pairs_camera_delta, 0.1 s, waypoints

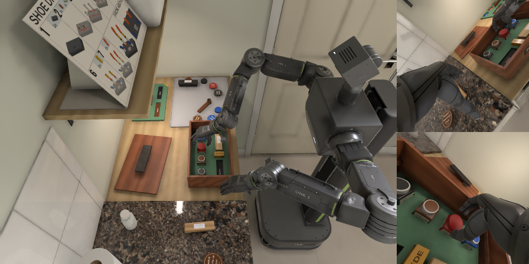R 15 56 1258, -7 62 78, -100 -10 -1, 45, tips 13 10 105, 21 68 105, 6 68 105, -8 34 49, -19 34 44. L 142 213 976, 4 63 78, 96 18 -19, 81, tips 13 10 103, 18 -89 104, 3 -90 105, -11 -90 102, -24 -88 86. Base. Camera 1088, -3 -63 -78

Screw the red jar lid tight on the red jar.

R: position x=+0 y=+1 z=+3 rotation rx=-1.3 ry=-18.1 rz=-22.6 grip=+1 thumb thumb_x=+0 thumb_y=-1 thumb_z=+0 index index_x=+0 index_y=+1 index_z=+0 middle middle_x=+0 middle_y=+1 middle_z=+0 ring ring_x=+0 ring_y=+0 ring_z=+4 little little_x=+0 little_y=-1 little_z=+4 | L: position x=-1 y=+0 z=+0 rotation rx=-0.1 ry=+0.0 rz=+0.0 | base forward=+0 left=+0 turn_left=+0.0
